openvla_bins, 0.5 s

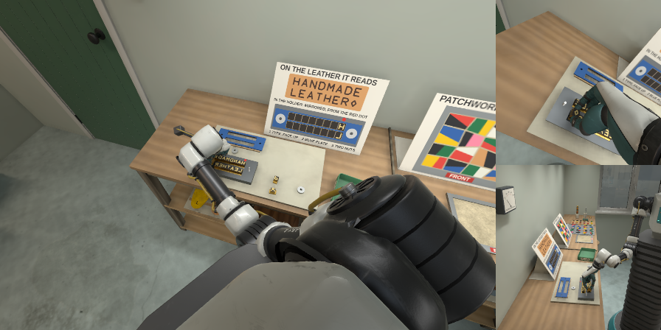R -137 -25 830, -22 62 75, 30 -69 66, 5, tips 15 33 124, 16 60 125, 7 45 63, -10 43 56, -22 42 51. Base. Head -38 55. Camera 739, 0 -57 -82

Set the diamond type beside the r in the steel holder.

128 133 133 126 136 114 0 128 128 128 128 128 128 128 128 128 128 128 128 128 128 128 128 128 128 128 128
